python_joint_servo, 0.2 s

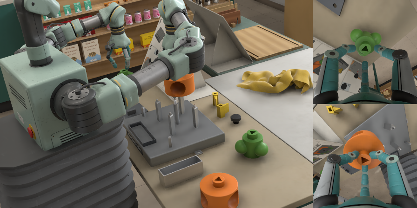R joints 95 2 -78 72 -135 130 7, 524 50 223, -1 0 -100, -95 -31 1, 28, tips 0 -24 146, 17 11 146, -19 12 146. L joints 73 60 -63 77 -144 124 119, 517 485 115, 0 0 -100, -85 53 0, 51, tips 0 34 147, 29 -17 147, -29 -16 147. Torso joints 354. Base. Camera -327 -1272 950, 43 77 -48, 83 -54 -12
right.servo_j([1.661, 0.033, -1.358, 1.263, -2.361, 2.263, 0.117])
right.gripper.move(0.028)
right.move_thumb(0.000, -0.024, 0.146)
right.move_index(0.017, 0.011, 0.146)
right.move_middle(-0.019, 0.012, 0.146)
left.servo_j([1.279, 1.054, -1.103, 1.351, -2.519, 2.170, 2.071])
left.gripper.move(0.051)
left.move_thumb(0.000, 0.034, 0.147)
left.move_index(0.029, -0.017, 0.147)
left.move_middle(-0.029, -0.016, 0.147)
torso.move(0.354)
base.move(0.000, 0.000, 0.000)

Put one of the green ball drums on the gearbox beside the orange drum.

right.servo_j([1.630, 0.038, -1.360, 1.277, -2.369, 2.241, 0.131])
right.gripper.move(0.014)
right.move_thumb(0.000, 0.009, 0.126)
right.move_index(-0.019, -0.011, 0.115)
right.move_middle(0.019, -0.013, 0.113)
left.servo_j([1.280, 1.054, -1.104, 1.351, -2.519, 2.171, 2.070])
